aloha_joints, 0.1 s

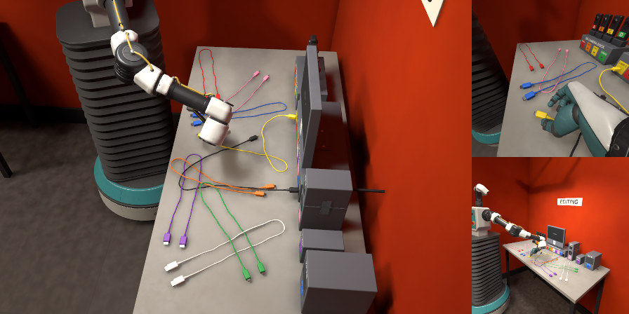R joints -12 71 60 126 -87 -67, 221 -532 34, -35 44 -82, 78 62 0, 15, tips 15 25 124, 15 68 125, 6 43 74, -10 40 66, -21 39 60. Torso joints 366. Base. Camera 16 -1612 1089, 19 65 -73, 96 -28 0
[-0.205, 1.237, 1.055, 2.203, -1.517, -1.164, 0.16, 0.015, 0.025, 0.124, 0.015, 0.068, 0.125, 0.006, 0.043, 0.074, -0.010, 0.040, 0.066, -0.021, 0.039, 0.060, 0.366, 0.000, 0.000, 0.000]

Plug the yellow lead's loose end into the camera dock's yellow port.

[-0.253, 1.226, 1.085, 2.219, -1.460, -1.185, 0.16, 0.016, 0.026, 0.124, 0.015, 0.068, 0.125, 0.006, 0.043, 0.074, -0.010, 0.040, 0.066, -0.021, 0.039, 0.060, 0.366, 0.000, 0.000, 0.000]
